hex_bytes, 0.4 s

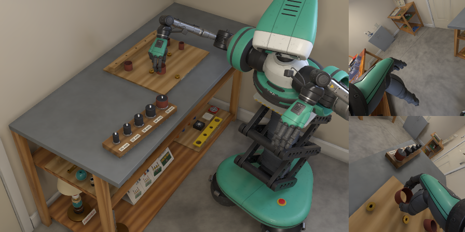R -57 1241 1737, 0 100 1, -38 1 -92, 42, tips 15 17 124, 23 74 125, 6 74 125, -10 42 56, -22 41 51. L 380 1029 1051, 0 100 0, 72 0 69, 96, tips 15 12 123, 21 -106 124, 4 -106 125, -13 -107 122, -28 -104 102. Base. Camera 1337, 0 67 74, 100 -1 0

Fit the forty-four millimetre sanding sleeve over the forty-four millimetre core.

91BC827318007EF6D9B82800800800800800800800800800800800800800800800800800800800800800000800800800800800800800800800800800800800800800800800800
